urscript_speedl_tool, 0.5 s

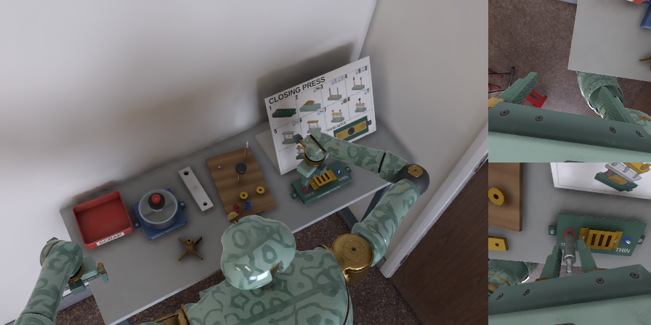R 263 1467 861, 0 100 0, 67 0 75, 29. L -381 1328 436, 0 100 0, 91 0 42, 110. Base. Camera 1559, 3 85 53, 100 -3 0

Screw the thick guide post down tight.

speedl(in_tool([0.000, 0.000, 0.000, 0.00, 0.00, -1.63]), a=5) # right
rq_move(187) # right
speedl(in_tool([0.000, 0.000, 0.000, 0.00, 0.00, 0.00]), a=5) # left
rq_move(0) # left
set_base([0.000, 0.000, 0.000])
